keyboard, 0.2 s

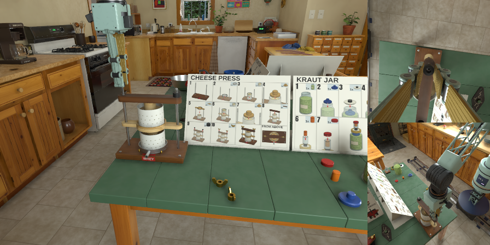R -228 198 838, 0 100 0, 16 0 99, 25. Base. Camera 491, -1 40 91, 100 2 0

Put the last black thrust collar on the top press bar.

> f8 x25
